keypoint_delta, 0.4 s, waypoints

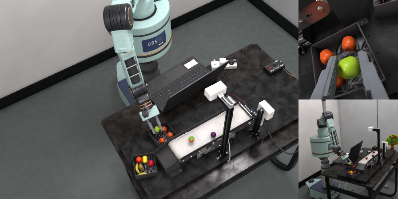R -93 1415 840, 37 63 -69, -93 20 -31, 28. Camera 1460, -8 80 59, 100 10 0

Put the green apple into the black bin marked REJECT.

R499519500475506492526495509
